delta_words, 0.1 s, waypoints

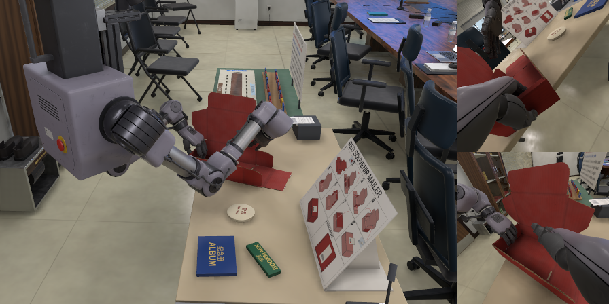R 46 743 1385, -65 75 -10, 5 18 98, 30, tips 57 103 74, 30 143 97, 5 153 102, -20 144 97, -44 122 85. L -137 857 1530, 0 100 0, -93 0 38, 3, tips 15 -51 120, 22 -69 125, 5 -70 124, -13 -70 121, -33 -69 109. Base. Camera 1664, 1 47 88, 100 -1 0

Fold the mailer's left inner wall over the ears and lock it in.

R left 2 up 2 near 4 tipaway 2 cw 1 tipleft 1 close 1t498500500i500499500m500501500r500500500l500500500 L left 1 up 2 near 1 ccw 1 close 3t506472482i499518494m500508498r500504499l499502500 B500499500
